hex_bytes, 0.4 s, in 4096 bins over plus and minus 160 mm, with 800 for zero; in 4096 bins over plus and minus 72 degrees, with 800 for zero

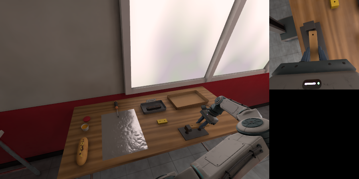R 473 688 532, -39 92 -5, -9 1 100, 27. Base. Camera 768, 0 57 82, 100 0 0

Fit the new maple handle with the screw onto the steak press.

83F7BD8207FA80E80DFFF800800800
